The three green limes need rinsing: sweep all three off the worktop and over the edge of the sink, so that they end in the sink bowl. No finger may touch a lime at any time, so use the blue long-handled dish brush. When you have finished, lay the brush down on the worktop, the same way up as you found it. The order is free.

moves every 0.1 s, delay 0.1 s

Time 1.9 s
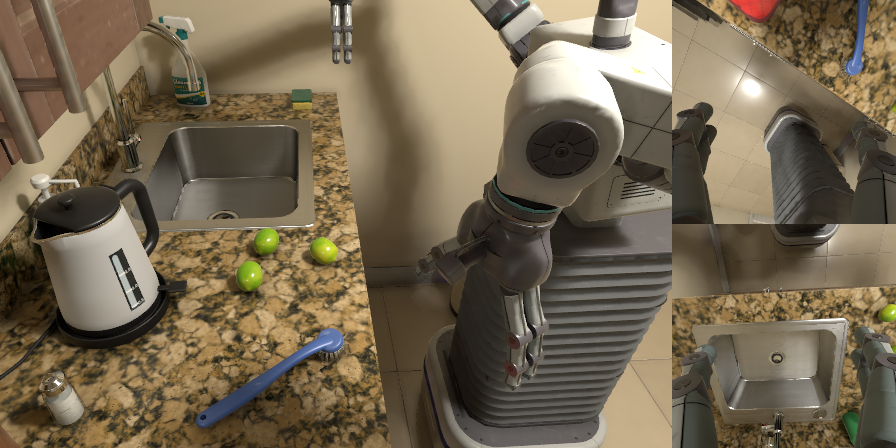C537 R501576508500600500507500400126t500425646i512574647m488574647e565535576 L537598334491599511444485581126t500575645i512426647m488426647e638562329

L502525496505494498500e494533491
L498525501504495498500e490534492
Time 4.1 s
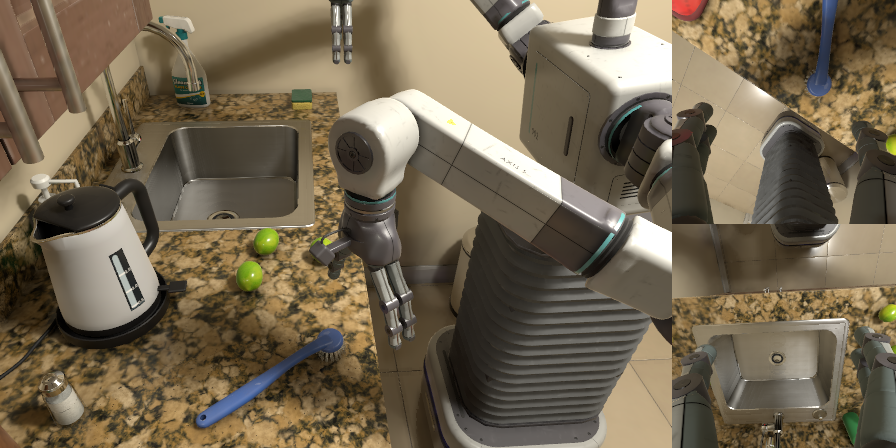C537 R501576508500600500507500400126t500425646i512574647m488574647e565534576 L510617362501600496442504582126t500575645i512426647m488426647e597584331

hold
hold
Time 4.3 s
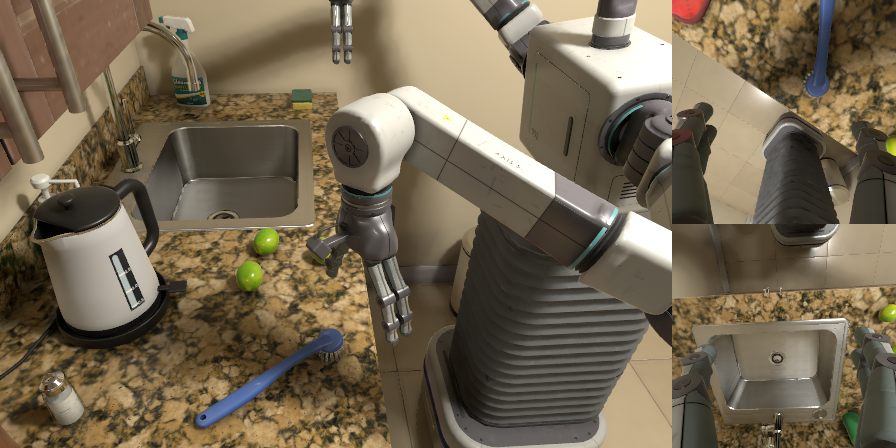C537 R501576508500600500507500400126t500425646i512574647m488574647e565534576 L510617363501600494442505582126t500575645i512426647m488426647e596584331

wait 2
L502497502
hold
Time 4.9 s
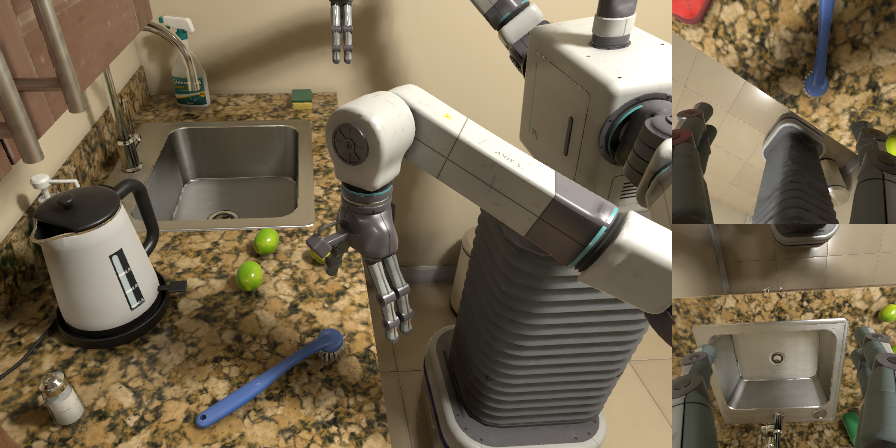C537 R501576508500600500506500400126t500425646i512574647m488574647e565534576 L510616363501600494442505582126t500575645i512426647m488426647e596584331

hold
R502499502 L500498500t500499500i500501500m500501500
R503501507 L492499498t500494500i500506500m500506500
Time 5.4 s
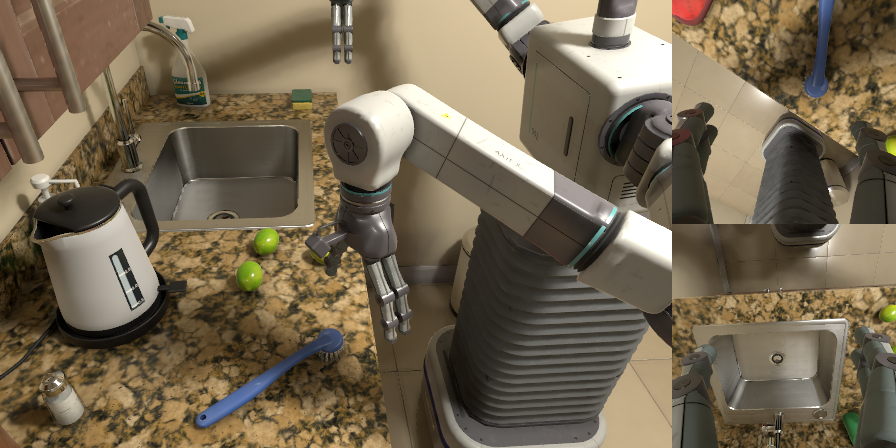C537 R502576509500600500507500400126t500425646i512574647m488574647e565535577 L509616363501600495442505582126t500573646i512428647m488428647e595584332

R507508526 L460504486t500490500i500511500m500511500
R508509530 L455504484t500493500i500511500m500511500
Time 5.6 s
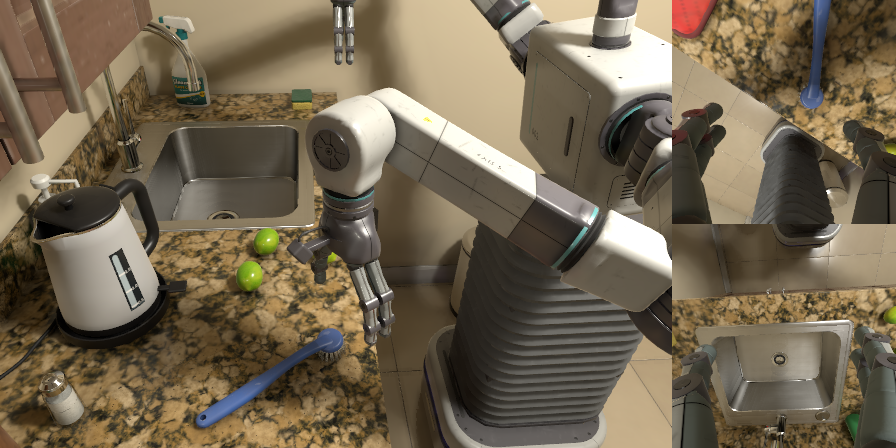C537 R503578513500600500507500400126t500425646i512574647m488574647e567536581 L502617360500600494442505582110t500564646i512437647m488437647e590584334

R509511532 L453505483t500495500i500511500m500511500e462497525
R510512534 L452507482499500501500t500495500i500511500m500511500e461496529
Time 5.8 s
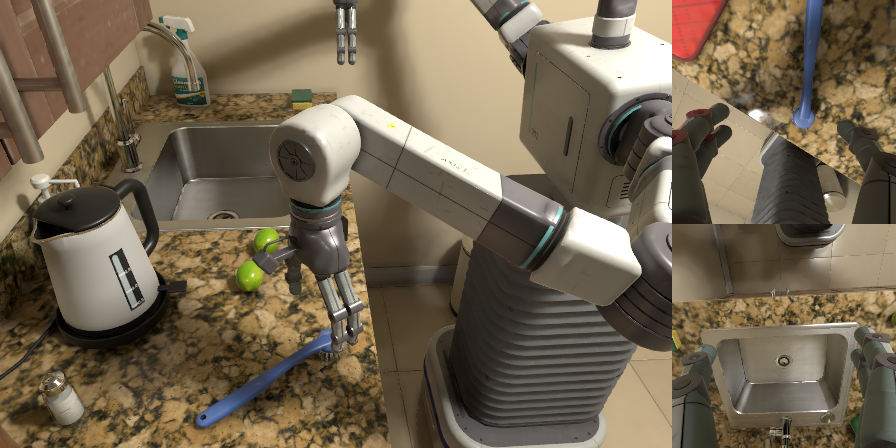C537 R504580519500600500507500400126t500425646i512574647m488574647e569538586 L492618357501600494442505582100t500560646i512443647m488443647e583584338

R511512534 L454509483498500502500t500494500i500511500m500511500e462497532
R511511533 L459518484t500493500i500511500m500511500
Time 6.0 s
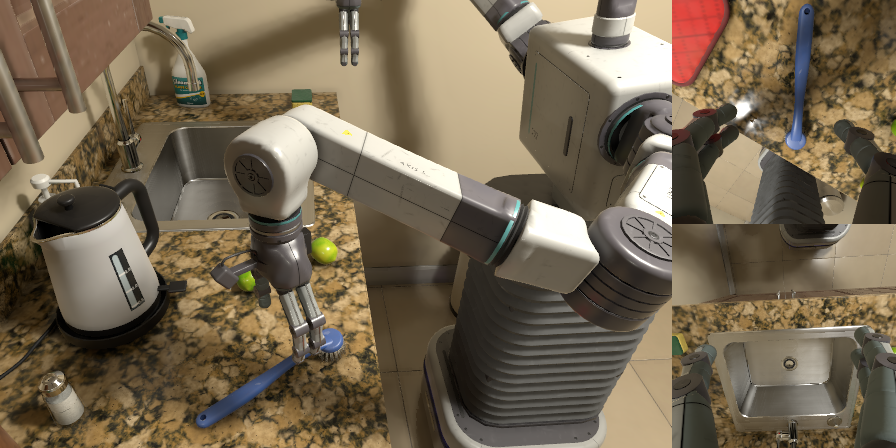C537 R506583526500600500507500400126t500425646i512574647m488574647e572541592 L481620353501600494442505582090t500557646i512449647m488449647e575583344

R510511532 L464528486499501502500t500492500i500512500m500512500
R508510528 L476538491t500491500i500511500m500511500
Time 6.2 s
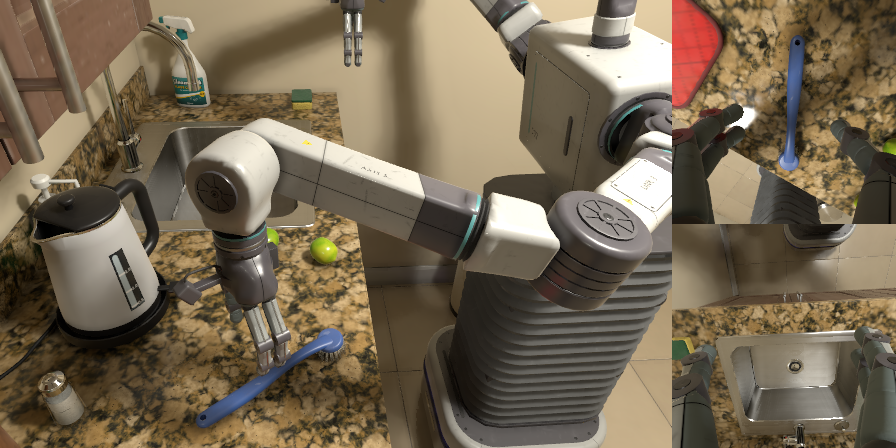C537 R508586533500600500506500400126t500425646i512574647m488574647e576544597 L472624349500600493442506582080t500553646i512456647m488456647e568583351

R508508525e507519516 L486542494t500491500i500505500m500505500
R507506520e505519514 L495536497t500491500i500504500m500504500
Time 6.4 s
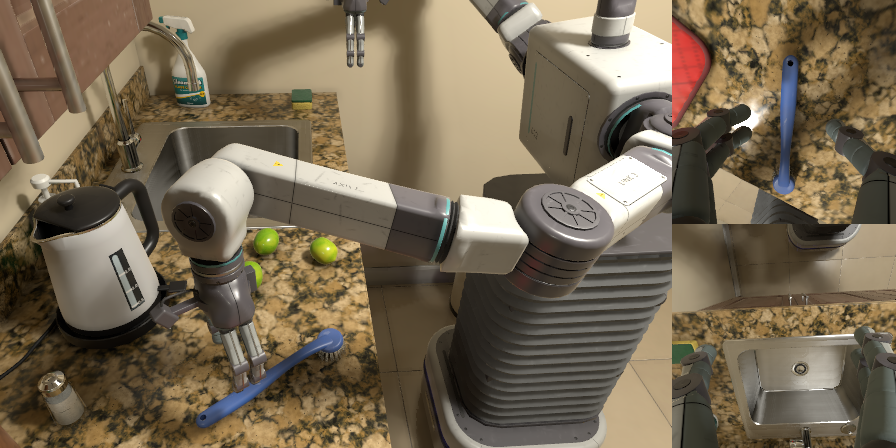C537 R510589541500600500507500400126t500425646i512574647m488574647e580550604 L465635347500600493443505582065t500547646i512464647m488464647e562588357

R505505515e504510508 L500523499t500491500
R504501508 L502511500t500500499
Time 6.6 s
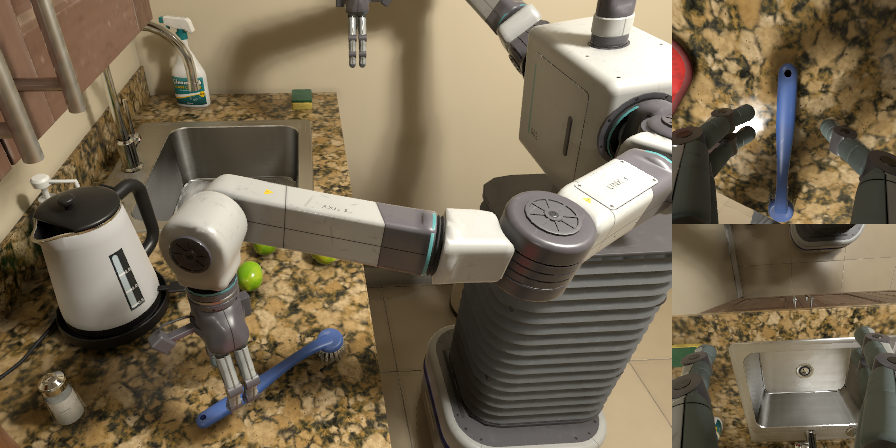C537 R511591544500600500506500400126t500425646i512574647m488574647e580552605 L464641346499600493443505582061t500543646i512465647m488465647e562589357

Lt500495499i500507499m500507499
L502499500t500497500i500501500m500501500
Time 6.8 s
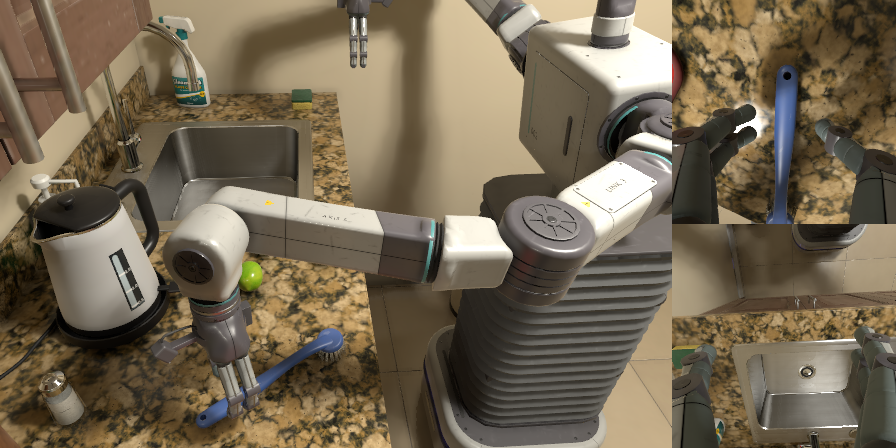C537 R511591546500600500507500400126t500425646i512574647m488574647e582553606 L464644346499600493443505582055t500539646i512466647m488466647e562590357

Lt500495500
R501499500 Lt500497500
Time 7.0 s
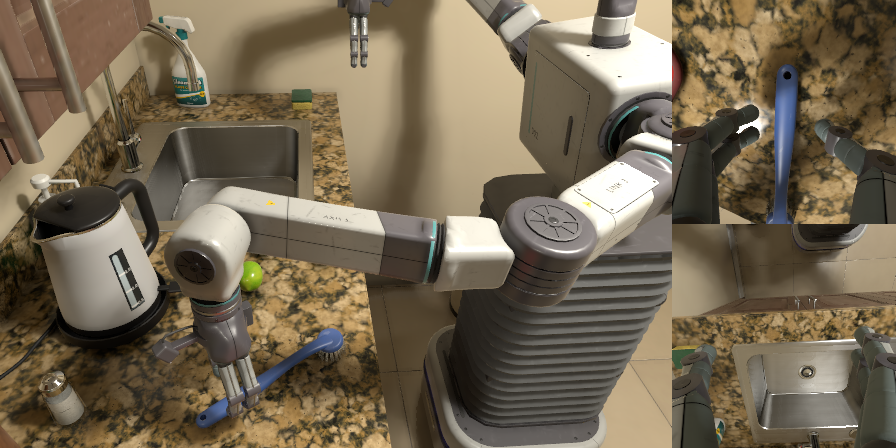C537 R511591546500600500507500400126t500425646i512574647m488574647e582553606 L464644346499600493443505582050t500537645i512469647m488469647e562590357

hold
R502498500
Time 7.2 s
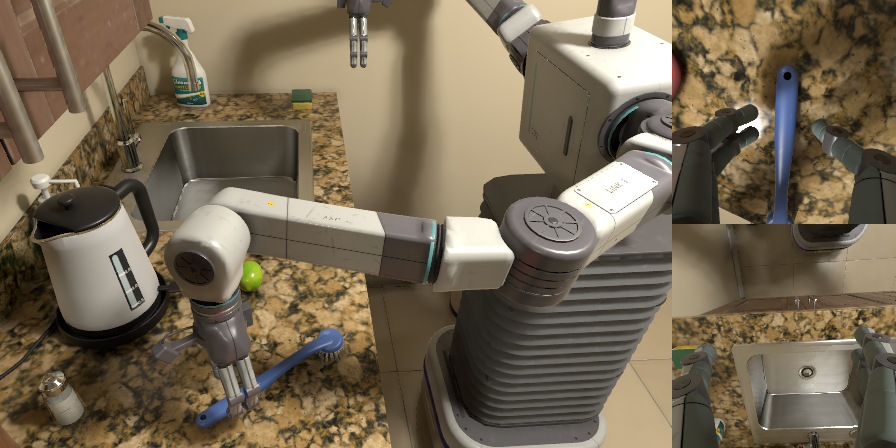C537 R511591546500600500507500400126t500425646i512574647m488574647e582553606 L464644346499600493443505582050t500535645i512467647m488467647e562590357

R503497500
hold
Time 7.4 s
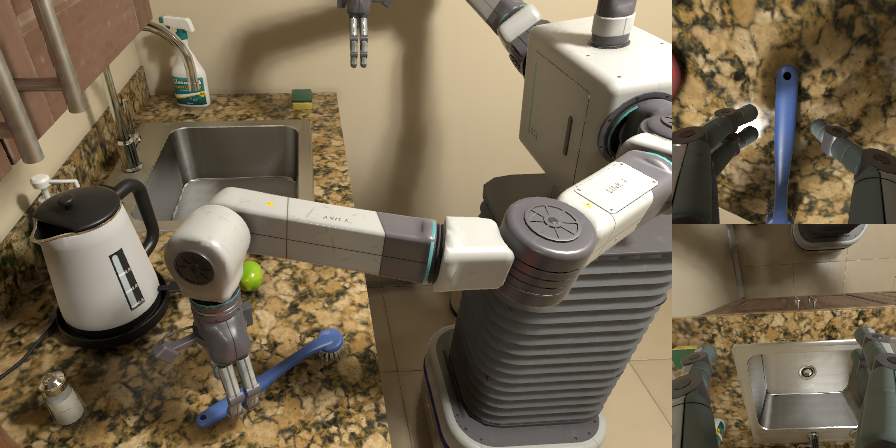C537 R512591546500600500507500400126t500425646i512574647m488574647e582553606 L464644346499600493443505582050t500535645i512467647m488467647e562590357

hold
hold
L502500501
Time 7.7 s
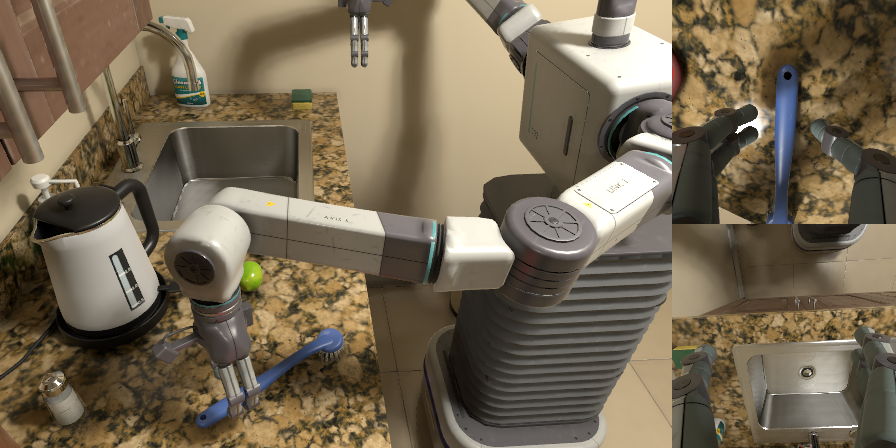C537 R512591546500600500507500400126t500425646i512574647m488574647e582553606 L464644346499600493443505582050t500535645i512467647m488467647e562590357

L502502500
L503504500500499500500
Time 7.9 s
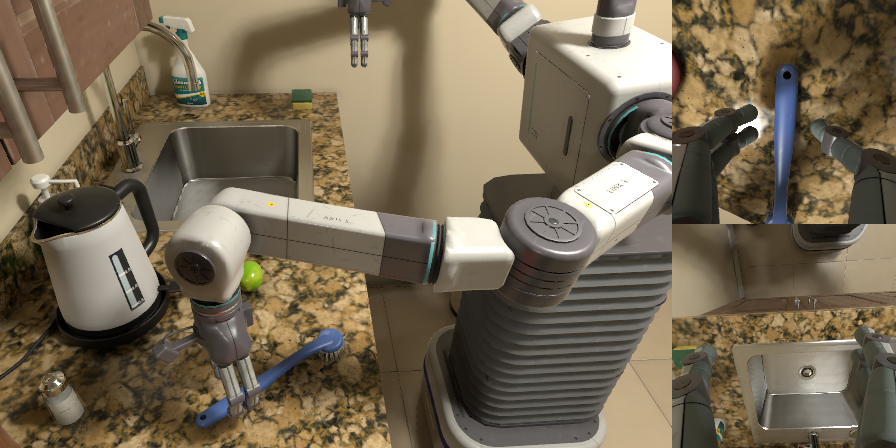C537 R512591546500600500507500400126t500425646i512574647m488574647e582553606 L464645346499600493443505582050t500535645i512467647m488467647e562591357

L504504500
L503504499
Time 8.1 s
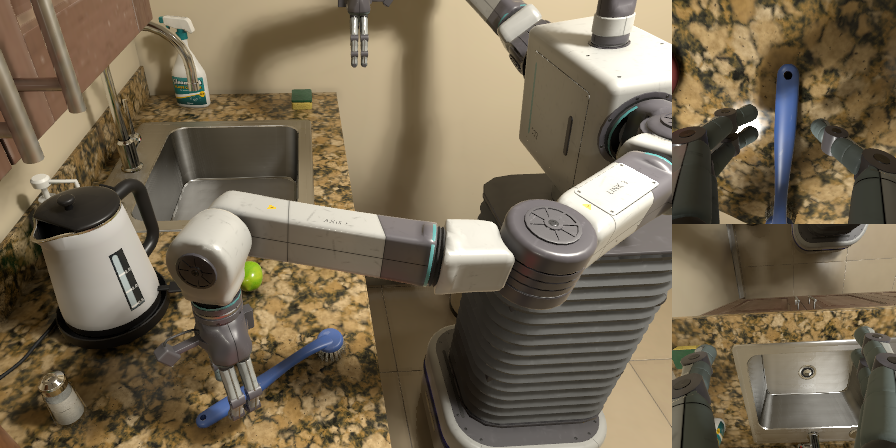C537 R512591546500600500507500400126t500425646i512574647m488574647e582553606 L465646346499600493442505582050t500535645i512467647m488467647e562591356

L503504499
L503504500
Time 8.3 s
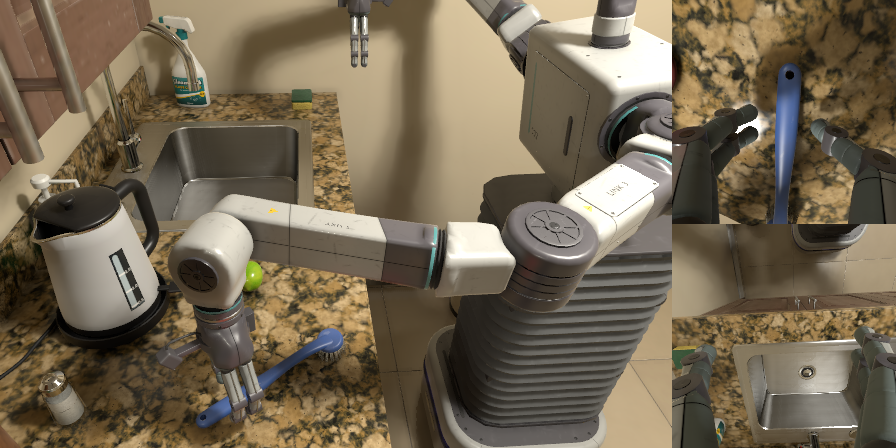C537 R512591546500600500507500400126t500425646i512574647m488574647e582553606 L465647346499600493442505582050t500535645i512467647m488467647e563592356

L502504500
L502504500
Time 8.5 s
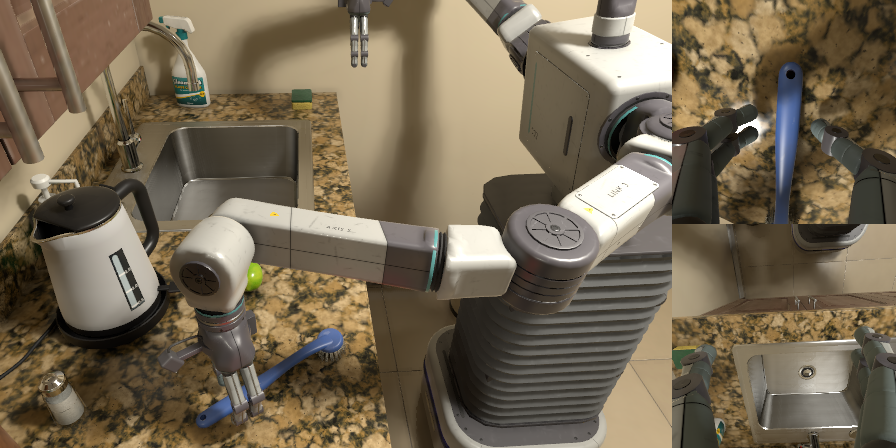C537 R512591546500600500507500400126t500425646i512574647m488574647e582553606 L465648346499600493442505581050t500535645i512467647m488467647e563592356

L502504500
L502504500
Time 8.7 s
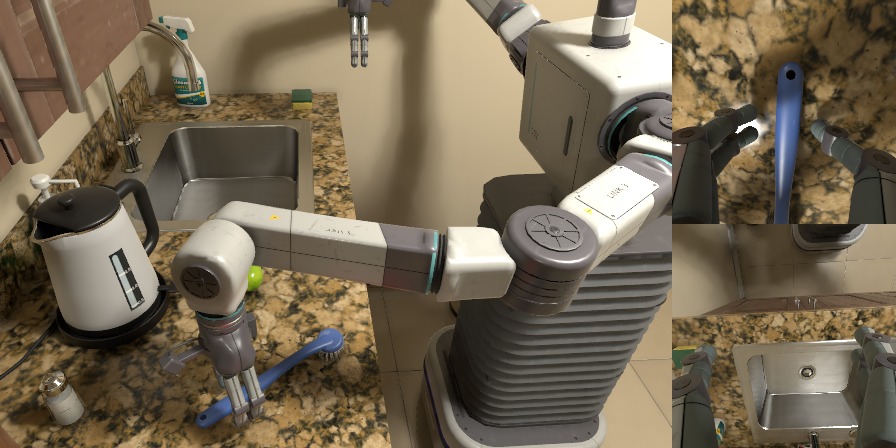C537 R512591546500600500507500400126t500425646i512574647m488574647e582553606 L465649346499600493442505582050t500535645i512467647m488467647e563593356

L501504500
L501504501
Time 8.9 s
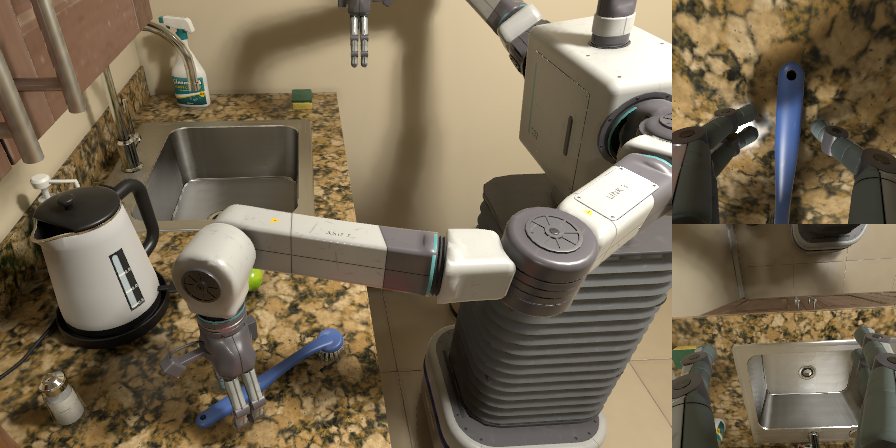C537 R512591546500600500507500400126t500425646i512574647m488574647e582553606 L465651346499600493442505581050t500535645i512467647m488467647e563594356

L502504501
L502498500
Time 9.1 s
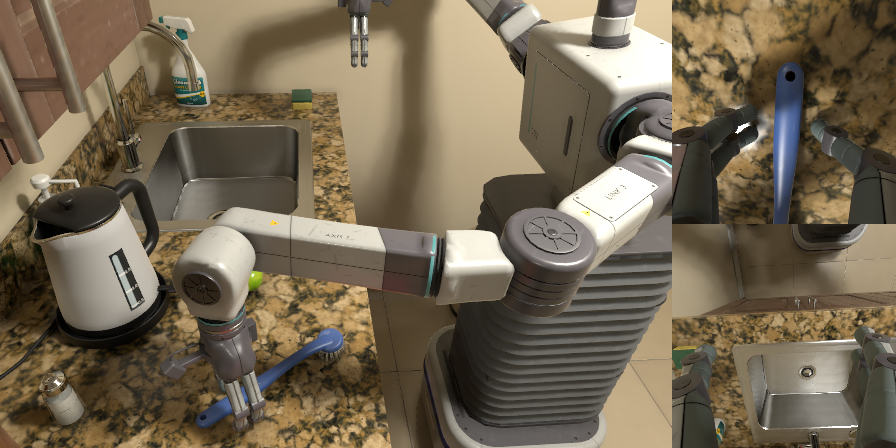C537 R512591546500600500507500400126t500425646i512574647m488574647e582553606 L465651346499600493442505582049t500534645i512467647m488467647e563594356

hold
hold
hold
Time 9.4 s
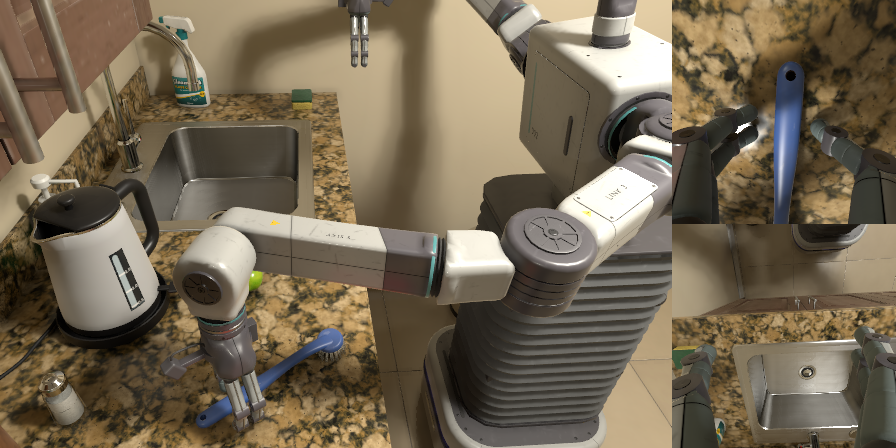C537 R512591546500600500507500400126t500425646i512574647m488574647e582553606 L465651346499600493442505581050t500534645i512467647m488467647e563594356

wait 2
Li500501500m500501500
L502499500t500499500
Lt500494499i500505499m500505499
Lt500495500i500505500m500505500
L502499500i500505500m500505500
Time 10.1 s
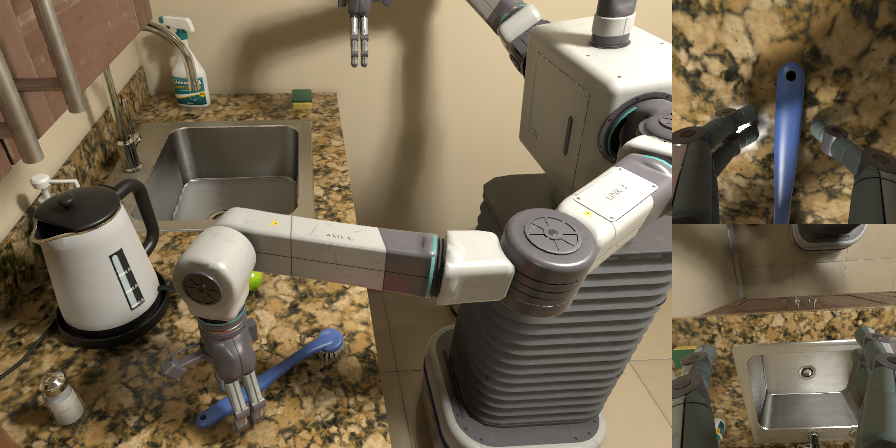C537 R512591546500600500507500400126t500425646i512574647m488574647e582553606 L465651346499600493442505581047t500533645i512469647m488469647e563594356

Lt500496500i500505500m500505500
Lt500496500i500505500m500505500
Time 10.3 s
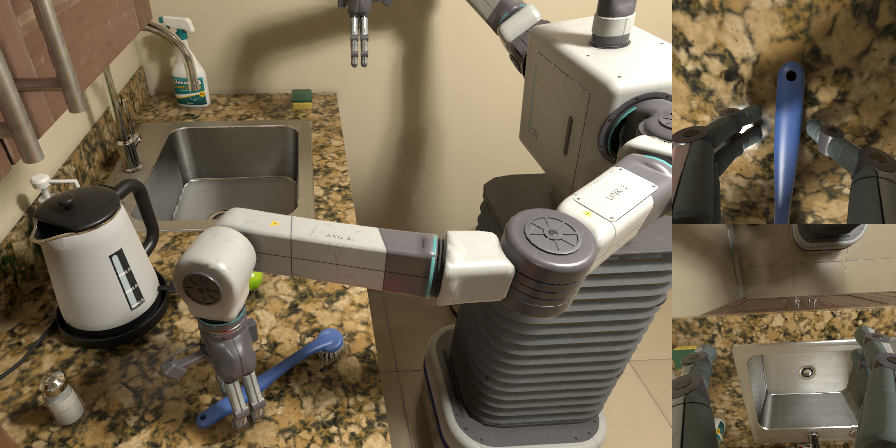C537 R512591546500600500507500400126t500425646i512574647m488574647e582553606 L465651346499600493442505582041t500530645i512472647m488472647e563594356

Lt500496500i500505500m500505500
Lt500496500i500505500m500505500
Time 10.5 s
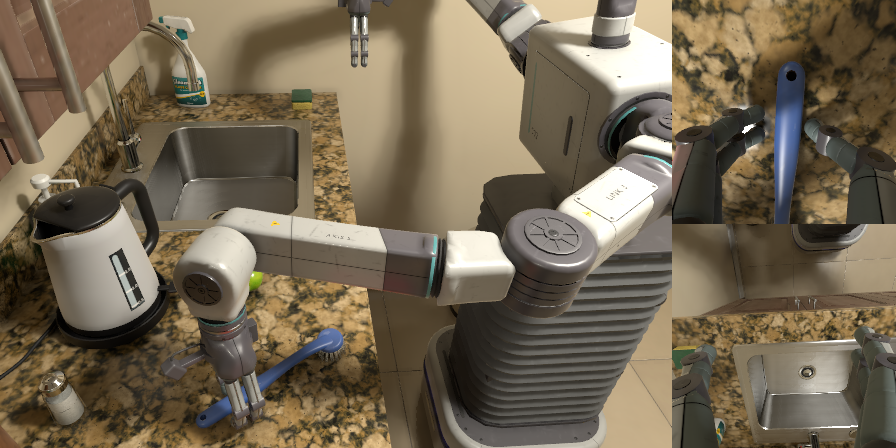C537 R512591546500600500507500400126t500425646i512574647m488574647e582553606 L465651346499600493442505581036t500528645i512475647m488475647e563594356

Lt500496500i500505500m500505500
Lt500496500i500505500m500505500
